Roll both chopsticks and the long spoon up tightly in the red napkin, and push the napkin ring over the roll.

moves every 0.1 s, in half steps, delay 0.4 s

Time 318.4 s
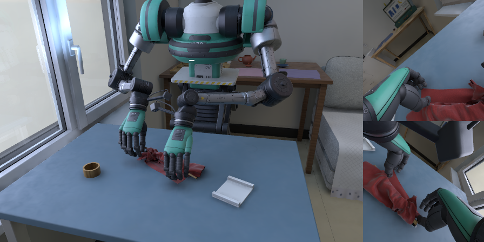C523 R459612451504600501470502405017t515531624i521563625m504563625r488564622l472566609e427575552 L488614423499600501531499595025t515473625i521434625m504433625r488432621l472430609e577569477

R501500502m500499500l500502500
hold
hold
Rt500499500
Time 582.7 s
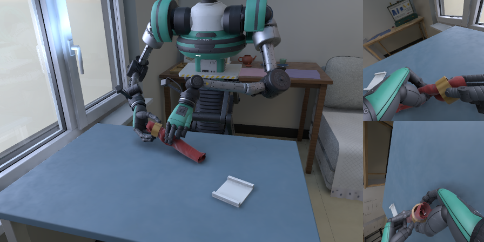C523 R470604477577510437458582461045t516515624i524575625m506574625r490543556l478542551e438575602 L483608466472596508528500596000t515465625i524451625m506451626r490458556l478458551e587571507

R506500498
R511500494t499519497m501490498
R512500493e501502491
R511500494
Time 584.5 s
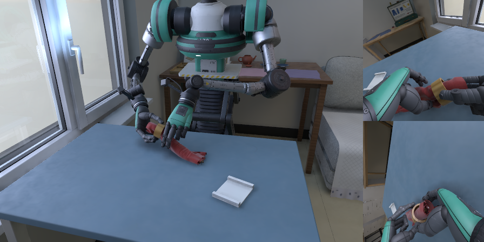C523 R472604476577510437458582461045t515515624i524576625m506575626r490543556l478542551e439576601 L483608465472596508528500596064t515494625i525415627m507414626r490459562l479461558e587571507

L501492515509500529500
L501490519509500535500
L501490519510500537500r500501501e543508522
L500490517512500536500
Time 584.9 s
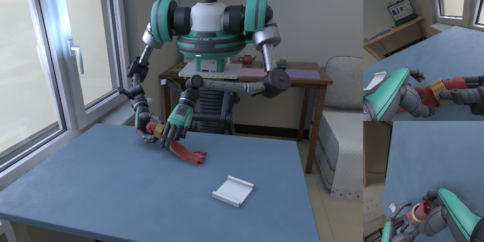C523 R472604476577510437458582461045t515515624i524575625m506575625r490543556l478542551e439576601 L483608466470595509528500596074t515498624i524408625m507408626r490459564l478461559e588572508

L497490516511500534500t500499500i500501500m500501500
L491492516507500525500
L484492515504500516500t500498500i500502500m500502500
L476494511503500507500t500495500i500503500
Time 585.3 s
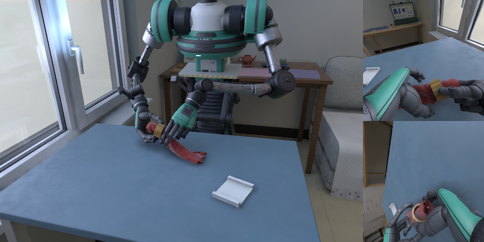C523 R472604476577510437458582461045t515515624i524575625m506575625r490543556l478542551e439576601 L482605470447583515528500596074t515498624i524408625m507408626r490459565l479461559e597574513

L473496508t500499500i500501500
L482496504
hold
hold
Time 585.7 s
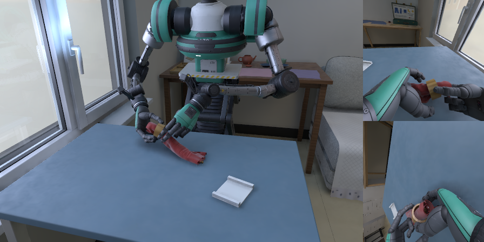C523 R472604476577510437458582461045t515515624i524575625m506575625r490543556l478542551e439576601 L479603473434572519528500596072t515497624i523410625m507410626r490460566l479461559e598576516

hold
hold
hold
hold
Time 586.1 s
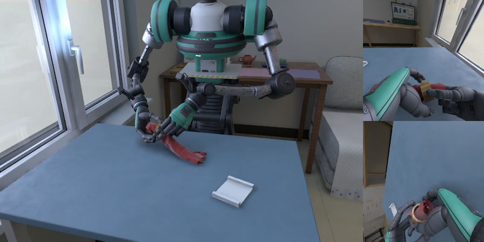C523 R472604476577510437458582461045t515515624i524575625m506575625r490543556l478542551e439576601 L476602474434572520528499596070t515496624i523410625m506410626r490460566l479461559e596576516

hold
hold
hold
L500500500
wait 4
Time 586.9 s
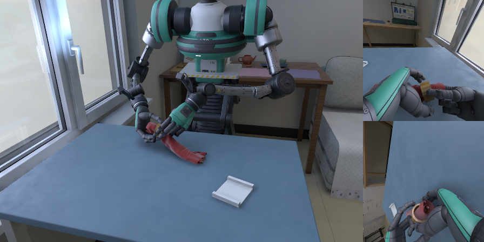C523 R472604476577510437458582461045t515515624i524575625m506575625r490543556l478542551e439576601 L476602474434572520528499596070t515496624i523410625m506410626r490460566l479461559e596576516

hold
hold
hold
hold
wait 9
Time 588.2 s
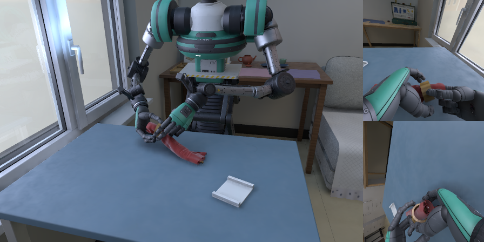C523 R472604476577510437458582461045t515515624i524575625m506575625r490543556l478542551e439576601 L476602474434572520528499596070t515496624i523410625m506410626r490460566l479461559e596576516

hold
hold
hold
hold
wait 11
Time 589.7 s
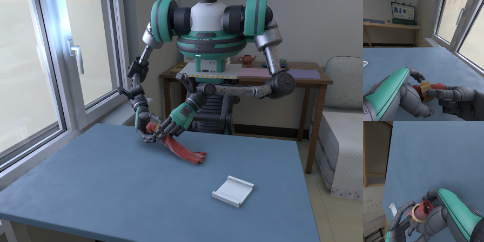C523 R472604476577510437458582461045t515515624i524575625m506575625r490543556l478542551e439576601 L476602474434572520528499596070t515496624i523410625m506410626r490460566l479461559e596576516

hold
hold
hold
hold
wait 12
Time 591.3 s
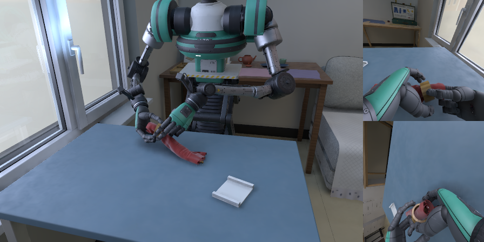C523 R472604476577510437458582461045t515515624i524575625m506575625r490543556l478542551e439576601 L476602474434572520528499596070t515496624i523410625m506410626r490460566l479461559e596576516

hold
hold
hold
hold
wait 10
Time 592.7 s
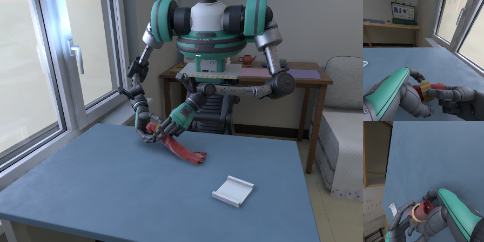C523 R472604476577510437458582461045t515515624i524575625m506575625r490543556l478542551e439576601 L476602474434572520528499596070t515496624i523410625m506410626r490460566l479461559e596576516

hold
hold
hold
hold
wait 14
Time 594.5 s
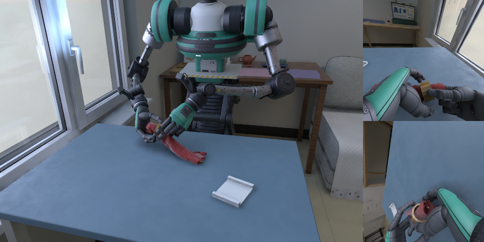C523 R472604476577510437458582461045t515515624i524575625m506575625r490543556l478542551e439576601 L476602474434572520528499596070t515496624i523410625m506410626r490460566l479461559e596576516

hold
hold
hold
hold
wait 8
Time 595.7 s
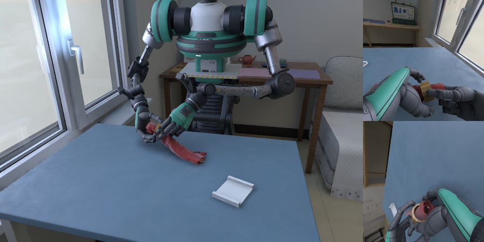C523 R472604476577510437458582461045t515515624i524575625m506575625r490543556l478542551e439576601 L476602474434572520528499596070t515496624i523410625m506410626r490460566l479461559e596576516

hold
hold
hold
hold
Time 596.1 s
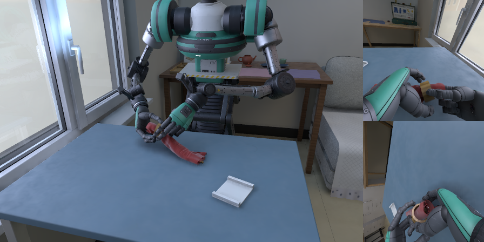C523 R472604476577510437458582461045t515515624i524575625m506575625r490543556l478542551e439576601 L476602474434572520528499596070t515496624i523410625m506410626r490460566l479461559e596576516

hold
hold
hold
hold
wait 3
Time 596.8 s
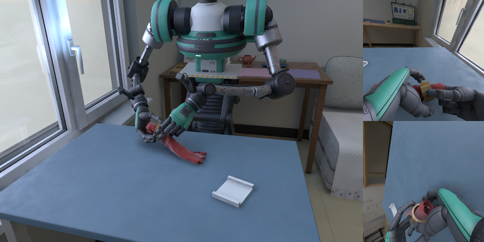C523 R472604476577510437458582461045t515515624i524575625m506575625r490543556l478542551e439576601 L476602474434572520528499596070t515496624i523410625m506410626r490460566l479461559e596576516

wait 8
L496500501t500496500i500504500m500504500
L494500502i500502500m500502499
L496498501t501491500i500505500m500504499r500500498l500500499
Lt500496500i500504500m500504500r500500501l500500501
Lt500495500i500505500m500505500r500500501
Lt500496500i500505500m500505500
Li500505500m500505500
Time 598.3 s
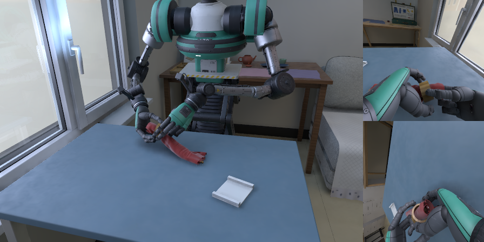C523 R472604476577510437458582461045t515515624i524575625m506575625r490543556l478542551e439576601 L475603474434572520528499596065t515493624i523413625m506413625r490460566l479461559e595577516

Lt500496500i500505500m500505500
Lt500501500i500505500m500504500
L500500500i500505500m500505500
Lt500498500i500501500m500501500l501500499
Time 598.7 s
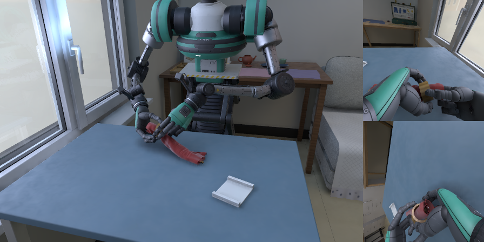C523 R472604476577510437458582461045t515515624i524575625m506575625r490543556l478542551e439576601 L475602474434572520528499596053t515487624i523419625m506418625r490460566l478461560e595577516

Lt500491499i500503499m500503499r500500498l501500498
Lt501484498i500506499m500505499r500500497l501500497
Lt501484498i499507499m500506499
Lt501485498m500507499r500500497l500500497
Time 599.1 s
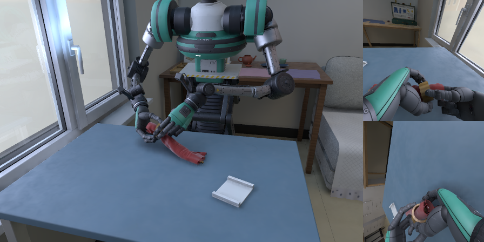C523 R472604476577510437458582461045t515515624i524575625m506574625r490543556l478542551e439576601 L475602474434572520528499596049t515487624i524423625m506423625r490460566l479461560e595577516

Lt501485498i499508499r500500497
Ll500500498
Lr500500497l501499498
hold
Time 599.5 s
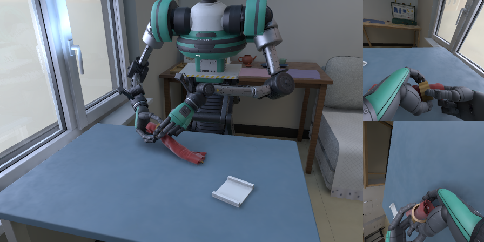C523 R472604476577510437458582461045t515515624i524575625m506574625r490543556l478542551e439576601 L475602474434572520528499596046t515484624i523422625m507423625r490460563l479461557e595577516

Lr500500497l500499498
hold
Lr499499498l500500498
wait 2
Lr500499499l500499499
hold
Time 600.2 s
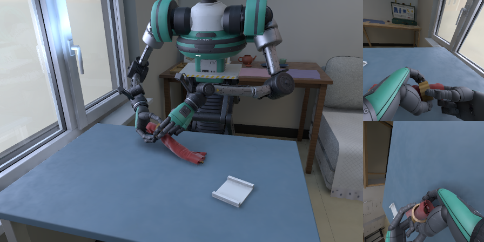C523 R472604476577510437458582461045t515515624i524575625m506574625r490543556l478542551e439576601 L475602474434572520528499596046t515484624i523423625m507423625r490459557l479459552e595577516

hold
Lr500499499
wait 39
Rt501515498i499493499m500492498
Rt500505500i500498500m500497500
Rt500499500i500501500m500501500
Rt500499500i500501500m500501500
Rt500499500i500502500m500502500
Rt500498500i500502500m500502500
Rt500495500i500506500m500508500r500499501l500499501
Rt500493500i500509500m500510500r500498504l500500503
Rt500496500r500499504l500499504
Rr500499507l501498506
hold
R493496503r500499505l500499502
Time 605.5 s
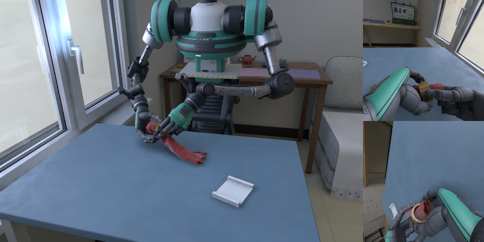C523 R472604476577510437458582461056t515510625i524580625m506580626r490542557l478542551e439576601 L475602474434572520528499596046t515484624i523423625m507423625r490458556l478458551e595577516

R484494504502498499500r500500502l500500502
R482494504511492500500r500500502
R484494504521486499500
R486494503527482498500
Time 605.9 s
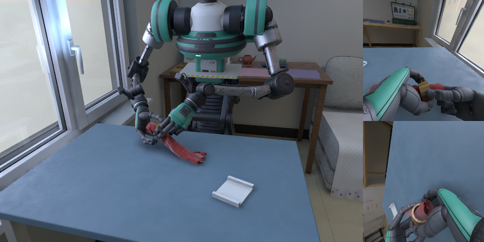C523 R472604476577510437458582461064t515507624i524586625m506586626r490541564l479540557e438576601 L475602474434572520528499596046t515484624i523423625m507423625r490458556l478458551e595577516

R487496500528482500500l501499501
R490496502527482498500
R490496502527482498500
R490496502527482498500
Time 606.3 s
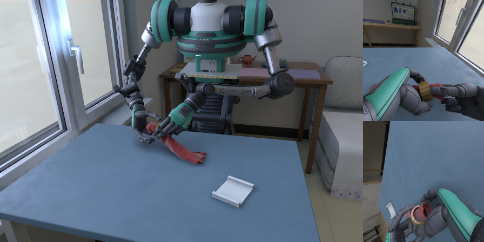C523 R469603477581515444461586467065t515507624i524586625m506587626r490540566l478540559e432572597 L475602474434572520528499596046t515484624i523423625m507423625r490458556l478458551e595577516

R490498502525482499500
R494498500517488500500
hold
hold
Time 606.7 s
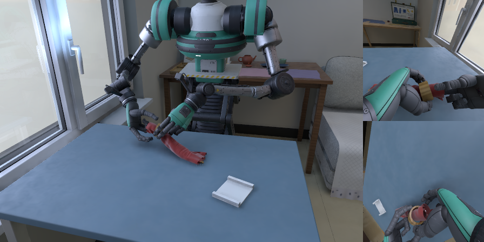C523 R467602478588524459466592481065t515507624i524586625m506587626r490540566l479539560e427569587 L475602474434572520528499596046t515484624i523423625m507423625r490458556l478458551e595577516

hold
hold
R500498500
hold
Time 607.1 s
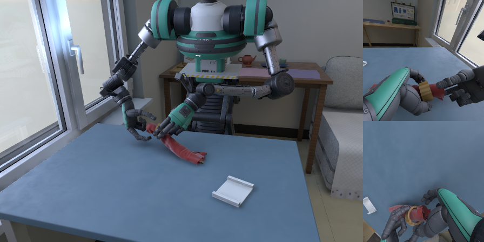C523 R465602478591528468467594488065t515507624i524586625m506587626r490540566l479539560e426568583 L475603474434572520528499596046t515484624i523423625m507423625r490458556l478458551e595577516

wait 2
R508500505t500505500i500495500m500495500
R516502509
Ri500495500m500495500
R503500503t500504500i500495500m500495500
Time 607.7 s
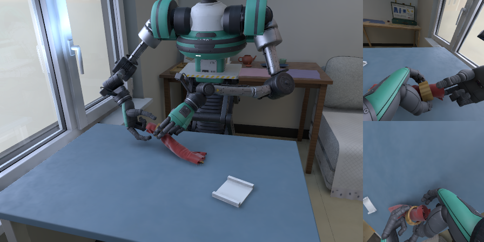C523 R465602478591528468467594488065t515507624i524586625m506587626r490540566l479539560e426568583 L475602474434572520528499596046t515484624i523423625m507423625r490458556l478458551e595577516

Rt500504500i500495500m500494500
Rt500504500i500495500m500494500
Rt500504500i500495500m500494500
Rt500504500i500495500m500494500
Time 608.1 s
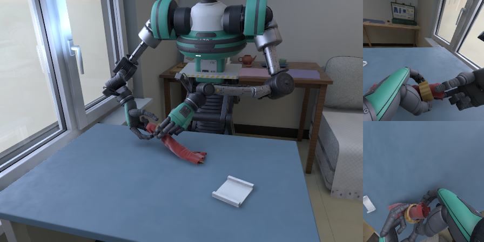C523 R468602480591528468467594488054t515512624i524581625m506581626r490540566l479539560e426568584 L475602474434572520528499596046t515484624i523423625m507423625r490458556l478458551e595577516

Rt500504500i500495500m500494500
Rt500504500i500495500m500494500
Rt500504500i500495500m500494500
Rt499505500i500495500m500494500
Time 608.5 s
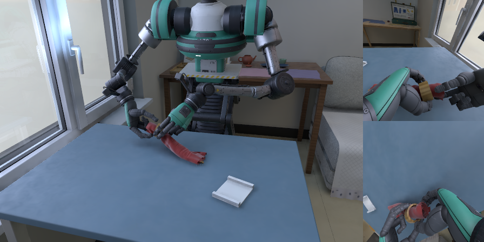C523 R468602480591528468467594488042t515517625i524574625m506573626r490540566l479539560e426568584 L475602474434572520528499596046t515484624i523423625m507423625r490458556l478458551e595577516

Rt499505500i500495500m500494500
Rt500505500i500495500m500494500
Rt500505500i500495500m500494500
Rt500505500i500495500m500494499
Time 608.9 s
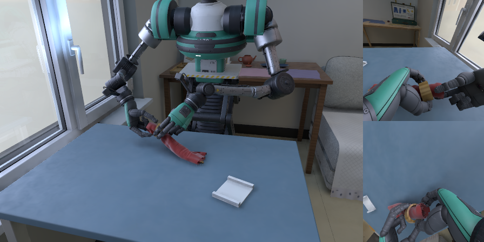C523 R467602480591528468467594488031t515521625i524568625m506566626r490540566l479539560e426568584 L475602474434572520528499596046t515484624i523423625m507423625r490458556l478458551e595577516

Rt500505500i500495500m500494499
Rt500506500i500494500m500494500
Rt500506500i500494500m500495500
Rt500506500i500494500m500495500
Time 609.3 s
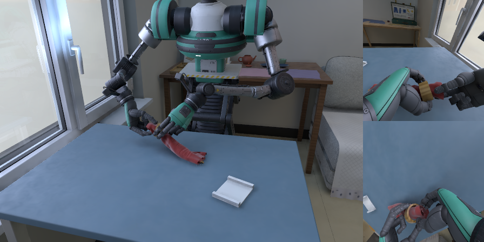C523 R467602480591528468467594488018t515527625i524562626m506559626r490540566l479539560e426568584 L475602474434572520528499596046t515484624i523423625m507423625r490458556l478458551e595577516

Rt500506500i500494500m500494500
Rt500506500i500494500m500494500
Rt500507499i499493499m500495499
Rt500509499i499493498
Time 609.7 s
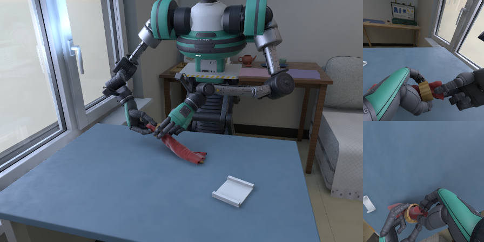C523 R468602480591528468467594488006t515533625i524556626m506553626r490540566l479539560e426568584 L475602474434572520528499596046t515484624i523423625m507423625r490458556l478458551e595577516

Rt500508498i498495499m500495498
Rt500513496i498494498m499493497r500500498l500501498
Rt501517494i497492497m499491495r500500497l501500497
Rt501517495
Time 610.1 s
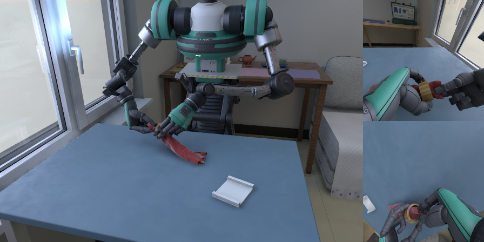C523 R467602480591528468467594488001t515534626i525551626m506550627r490540566l479539560e426568584 L475602474434572520528499596046t515484624i523423625m507423625r490458556l478458551e595577516

Rr500500497l501500497
Rm499492496r500500497
Rl500500498
Rr500500497l500500498
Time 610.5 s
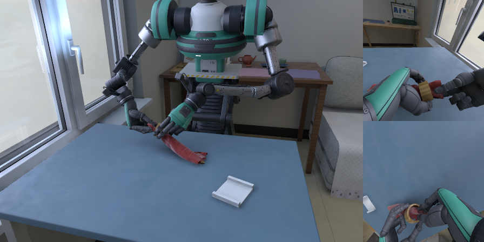C523 R467602480591528468467594488000t516536625i524550626m507549627r490540564l479539557e426568584 L475602474434572520528499596046t515484624i523423625m507423625r490458556l478458551e595577516

Rl500500498
R501500502500502500500r500500497l500501498 L500500500500502500500
R500498504500512500500r500501497l500501498 L497502499499514498500
R496498508500524500500 L497504499498530494500
R493500509499528498500l500501499 L499504496496534491500
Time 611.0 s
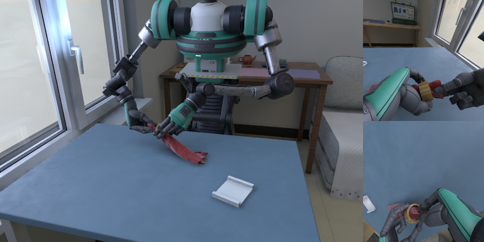C523 R467602480591528468467594488000t516536626i524550626m507550627r491540560l479539554e426568584 L475602474434572520528499596046t515484624i523423625m507423625r490458556l478458551e595577516

R493500509499526498500r499501499l500501499 L502506495496532491500
R493502509499520498500 L506508493495524493500e505468462
R494504507499512498500r499501499l500501499 L510508492496516495500
R493504505497506499500r500502499 L514508491
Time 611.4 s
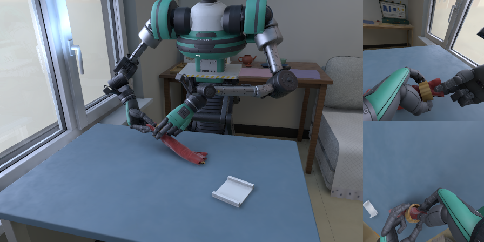C523 R466602480585528455466594493000t516536626i524550626m507550627r491541557l479540552e426568589 L475603474441575529544500590046t515484624i523423625m507423625r490458556l478458551e596572509

R493502505 L514508491
R495502504499500498500 L514508491
R497502503 L514506491499500498500
L509502495
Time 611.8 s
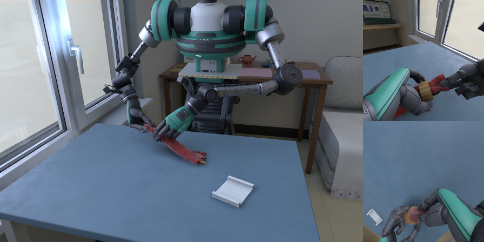C523 R465603481580526446466594495000t516536626i524550626m507550627r490542556l478542551e427569594 L477606473448578535555500583046t515484624i523423625m507423625r490458556l478458551e597566503

L504500499
hold
hold
hold
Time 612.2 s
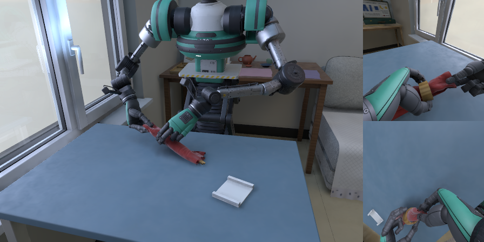C523 R464604482580525446467594495000t516536626i524550626m507550627r490543556l478542551e427568595 L480607471449579534555500583046t515484624i523423625m507423625r490458556l478458551e599566503

hold
hold
hold
hold
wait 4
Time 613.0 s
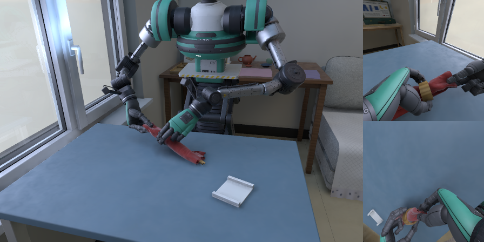C523 R464604482580525446467594495000t516536626i524550626m507550627r490543556l478542551e427568595 L480607471449579534555500583046t515484624i523423625m507423625r490458556l478458551e599566503

hold
hold
hold
hold
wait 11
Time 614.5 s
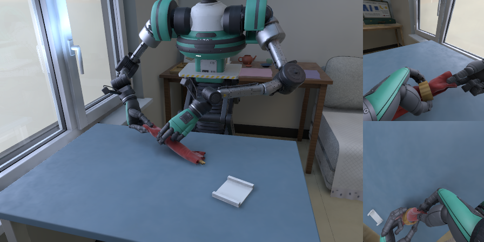C523 R464604482580525446467594495000t516536626i524550626m507550627r490543556l478542551e427568595 L480607471449579534555500583046t515484624i523423625m507423625r490458556l478458551e599566503

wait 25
R497500503 L504502499
R493502505 L505504496
R491502505499500498500 L509506495
R489502506 L511506494499500498500
R491502505 L514508492
R493502505 L514506491
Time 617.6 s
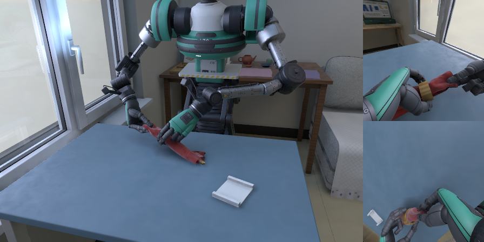C523 R463604483580525446467594495000t516536626i524550626m507550627r490543556l478542551e427568595 L480608471449579534555500583046t515484624i523423625m507423625r490458556l478458551e599566503

R495500504497500499500 L514506491
R495500504 L512506491499500498500
hold
L502500499
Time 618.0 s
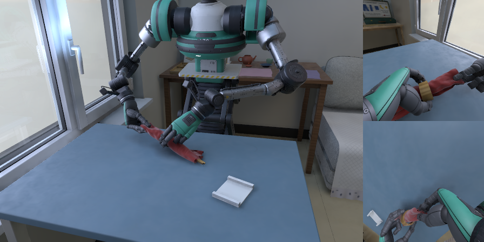C523 R461604484581525446468594495000t516536626i524550626m507550627r490543556l478542551e426567597 L483609469449579534555499583046t515484624i523423625m507423625r490458556l478458551e601565503

hold
hold
R504500505489496506500 L504500505489500500500
R505500509480494514500 L507500512480500497500
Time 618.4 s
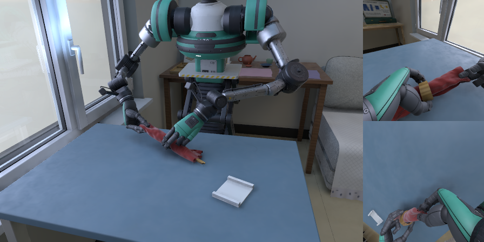C523 R461605484581523446468595494000t516536626i524550626m507550627r490543556l478542551e426567598 L485610468450580534555499583046t515484624i523423625m507423625r490458556l478458551e601565503

R506498511475494518500 L508500516477500496500
R508498510473492519500 L507500519474498495500
R508500510472492517500 L507502519473498495500
R505500509472494517500 L506502517474498495500
R505500509474494516500 L507502512480498497500
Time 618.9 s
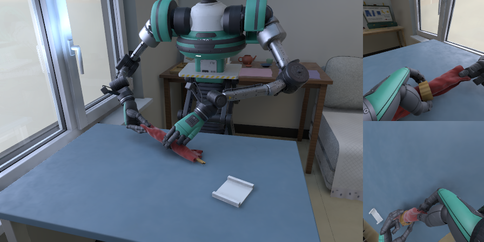C523 R461605485581524446462591484000t516536626i524550626m507550627r490543556l478542551e427567602 L486610469451583526555506583046t515484624i523423625m507423625r490458556l478458551e603566506

R506500511476494515500 L504500509485498499500
R505500509480494514500 L502500506493498498500
R504500505483496511500
R503500503491498505500
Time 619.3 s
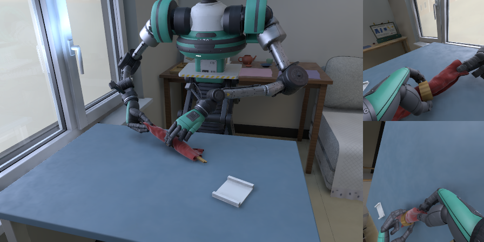C523 R463605487581523446452580463000t516536626i524550626m507550627r490543556l478542551e429566608 L487611472454588509554520581046t515484624i523423625m507423625r490458556l478458551e605571512

hold
R500498500500500500500
hold
hold
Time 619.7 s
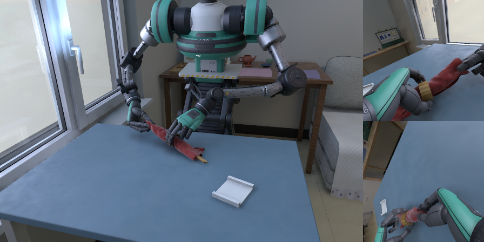C523 R464605489581523446447569451000t516536626i524550626m507550627r490543556l478542551e429565611 L488611473455589504554524581046t515484624i523423625m507423625r490458556l478458551e605571513

L500502500
L500504500
hold
hold
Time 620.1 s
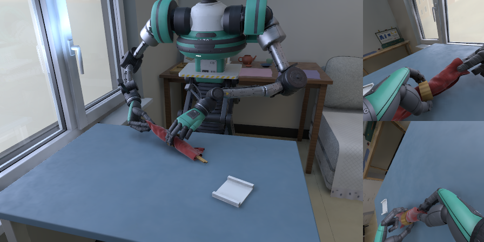C523 R464605489581523446447569451000t516536626i524550626m507550627r490543556l478542551e429565611 L488611473455589504554523581046t515484624i523423625m507423625r490458556l478458551e605571513

hold
hold
hold
Lt500492499i500504500m500504499
